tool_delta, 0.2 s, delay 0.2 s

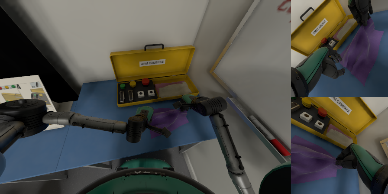R 201 459 277, 0 100 1, 3 -1 100, 0, tips 15 42 126, 20 55 126, 3 51 126, -13 47 122, -28 49 110. L 20 486 229, 7 99 10, -24 12 -96, 30, tips 15 -24 125, 21 -69 125, 4 -69 125, -13 -69 122, -27 -71 110. Base. Head 0 46. Camera 1314, 0 78 62, 100 0 0

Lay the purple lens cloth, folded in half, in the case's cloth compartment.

Rt502524490i500486494m501492496r500500500l500501500 L519487506519508486500t500500500m500500500r500500500l500500500 B500500500
